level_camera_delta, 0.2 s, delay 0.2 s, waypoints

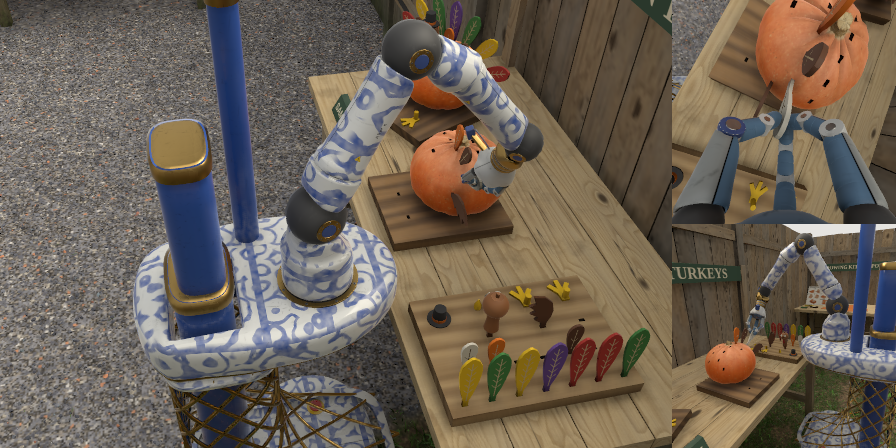R 323 1012 1235, -13 83 54, 98 3 19, 1, tips 0 -11 145, 6 5 143, -4 5 143. Base. Camera 1230, 0 68 73, 100 0 0

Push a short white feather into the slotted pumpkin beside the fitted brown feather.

R497513517499500501520t500524484i476485479m524483478 B500500500
